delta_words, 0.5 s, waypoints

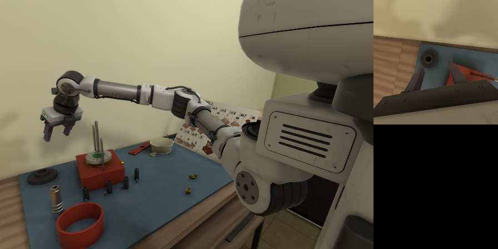R -452 274 639, -45 87 21, 42 0 91, 59. Base. Camera 1362, 2 30 95, 100 -7 0

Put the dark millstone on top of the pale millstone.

R left 67 down 114 near 15 cw 27 B500500500
